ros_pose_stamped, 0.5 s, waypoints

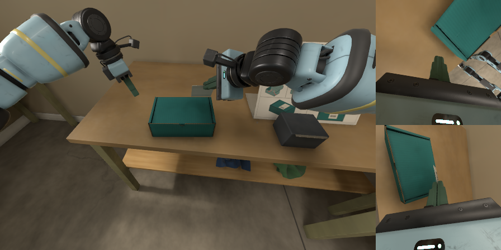R 607 -62 200, 64 43 -64, 71 1 71, 0. L 654 194 142, 0 -26 -97, -86 -49 13, 0. Base. Head 0 48. Camera 226 0 438, 67 0 -74, 0 -100 0
right_pose: {position: {x: 0.6067, y: -0.0616, z: 0.1999}, orientation: {x: 0.575, y: 0.700, z: 0.406, w: 0.121}}
right_gripper: {position: 0.0001}
left_pose: {position: {x: 0.6544, y: 0.1945, z: 0.1418}, orientation: {x: 0.860, y: -0.493, z: 0.067, w: 0.112}}
left_gripper: {position: 0.0000}
base: {forward: 0.0000, left: 0.0000, turn_left: 0.000}
head: {pan: 0.001, tilt: 0.836}

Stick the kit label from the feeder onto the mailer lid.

right_pose: {position: {x: 0.6213, y: -0.0090, z: 0.2020}, orientation: {x: 0.572, y: 0.702, z: 0.408, w: 0.116}}
right_gripper: {position: 0.0000}
left_pose: {position: {x: 0.6542, y: 0.1945, z: 0.1415}, orientation: {x: 0.860, y: -0.493, z: 0.067, w: 0.112}}
base: {forward: 0.0000, left: -0.0001, turn_left: 0.000}
